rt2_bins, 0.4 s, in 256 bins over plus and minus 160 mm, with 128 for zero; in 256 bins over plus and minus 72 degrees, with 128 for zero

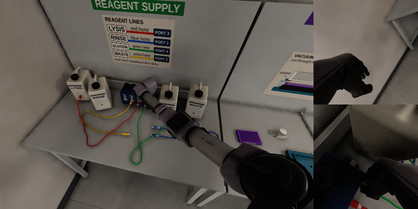R 590 -595 912, 65 4 -76, -73 -22 -64, 8, tips 14 36 124, 21 58 126, 5 59 125, -12 43 56, -28 40 50. L 480 375 1050, 5 26 -96, -100 -3 -5, 23, tips 15 -28 125, 22 -66 125, 5 -66 126, -11 -40 66, -27 -38 59. Base. Head -60 48. Camera 199 -67 1638, 33 -58 -75, -86 -50 0

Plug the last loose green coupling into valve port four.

0 129 125 128 128 128 128 255 128 128 128 128 128 128 128 127 127 128 128 128 128 128 128 128 128 128 128 128 128 192 128 128 128 128 128 128 128 128 128 128 128 128 128 128 128 128 128 128 128 128
